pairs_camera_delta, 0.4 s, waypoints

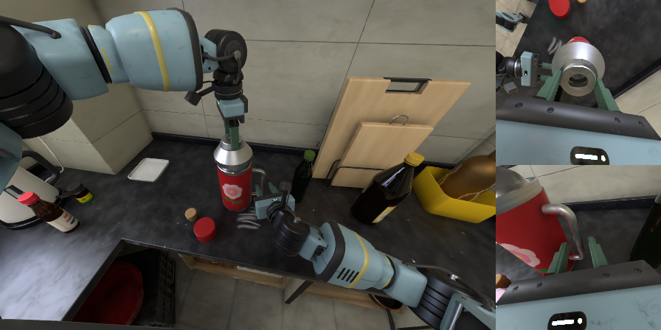R 57 78 574, -21 -40 89, 98 -15 16, 37. L -47 -77 476, 0 73 68, -31 -65 70, 62. Base. Head 3 43. Camera 569, 0 -73 -68

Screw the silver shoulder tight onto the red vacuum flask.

R: position x=-7 y=-13 z=+29 rotation rx=+0.0 ry=-0.1 rz=+0.0 | L: position x=+0 y=+17 z=+16 grip=-10 | base forward=+0 left=+0 turn_left=+0.0 | head pan=-0.1 tilt=+0.0
